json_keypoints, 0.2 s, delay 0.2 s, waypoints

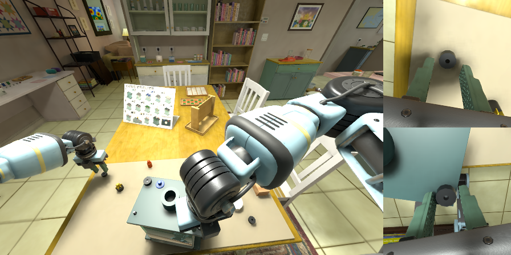R 272 -42 226, 0 0 -100, 16 -99 0, 32. L 576 409 57, 1 0 -100, 0 -100 0, 35. Base. Camera 173 -8 617, 78 -7 -62, -9 -100 0
{"right": {"points": [272.3, -41.9, 345.8, 268.1, -16.3, 225.8, 276.5, -67.7, 225.9]}, "left": {"points": [575.3, 408.3, 177.0, 575.9, 381.1, 56.9, 576.0, 436.1, 57.0]}, "base": [0.0, 0.0, 0.000]}

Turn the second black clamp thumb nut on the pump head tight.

{"right": {"points": [271.9, -41.5, 346.1, 256.4, -24.0, 226.1, 287.5, -59.2, 226.1]}, "left": {"points": [576.0, 407.7, 177.2, 575.8, 380.4, 57.2, 576.7, 435.3, 57.2]}, "base": [-0.4, -0.4, 0.000]}
